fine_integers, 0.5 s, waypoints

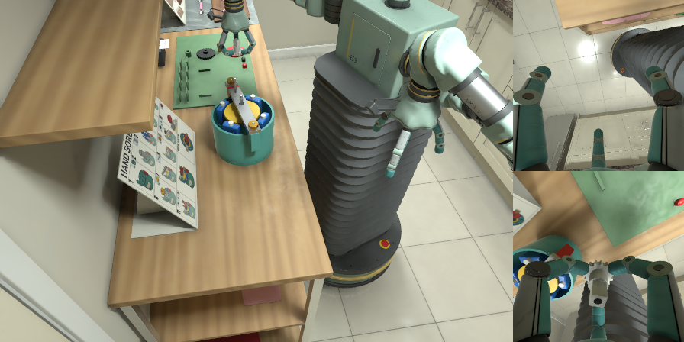R 365 -333 1104, 2 4 -100, -99 -12 -2, 31, tips 0 -23 132, 20 12 132, -21 12 131. L 276 345 1189, 0 0 -100, 1 -100 0, 142, tips 0 82 147, 71 -41 147, -71 -41 147. Base. Camera 823 716 1780, -29 -59 -75, -88 47 -3
36475,-33274,110419,-23237,20531,143,3105,0,-2331,13194,2041,1154,13176,-2071,1180,13148,27612,34519,118861,31405,99,-45,14210,0,8214,14685,7110,-4116,14651,-7126,-4113,14674,0,0,0

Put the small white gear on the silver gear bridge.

39291,-24657,112106,-28543,12186,38,1612,0,-1129,12485,605,96,12175,-484,362,12148,27606,34571,118848,31422,101,-36,14210,0,8218,14705,7107,-4106,14656,-7125,-4105,14679,-6,-18,-2
